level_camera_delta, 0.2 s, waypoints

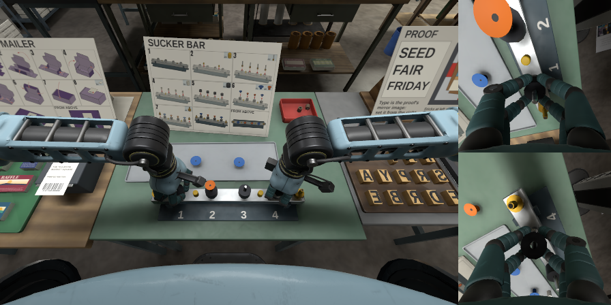R 132 479 185, 0 100 0, -45 0 -89, 10, tips 19 -13 131, 19 13 131, -19 13 131, -19 -13 131. L -137 480 186, 0 100 0, -33 0 -95, 6, tips 19 11 130, 19 -11 129, -19 -11 130, -19 12 130. Base. Head 0 57. Camera 561, 0 84 54, 100 0 0

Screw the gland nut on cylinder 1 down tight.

R501500500500577500515t500491500i500508500m500509500r500492500 L500499499500577500494t499498499i500506498m500506498r500494498 B500500500 E499500
